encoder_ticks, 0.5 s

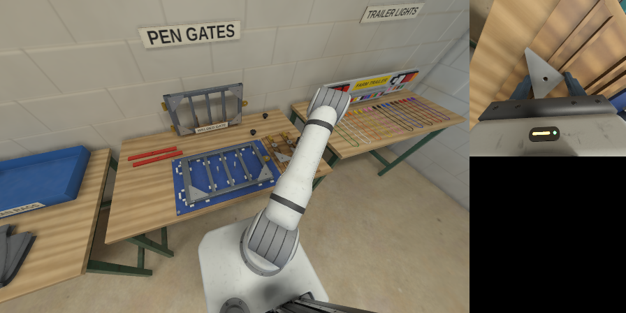R joints 48 57 84 0 39 87, 477 -460 22, 0 0 -100, -71 71 0, 69. Torso joints 599. Base. Camera -4 126 776, 60 -20 -78, -31 -95 0
2591,2696,2999,2045,2496,3042,69,599,0,0,2048

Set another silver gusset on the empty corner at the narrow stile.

2580,2653,3017,2045,2522,2984,59,599,0,0,2048
